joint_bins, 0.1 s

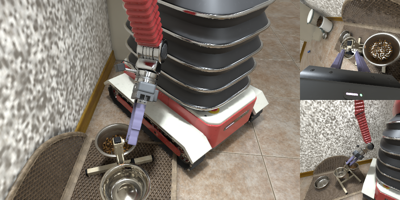R joints 73 106 93 -12 -64 59, 205 -431 285, 38 -61 -70, -70 31 -65, 44. Camera 587 -665 819, -59 47 -65, 63 78 -1

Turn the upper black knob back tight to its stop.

121 123 130 140 141 122 87
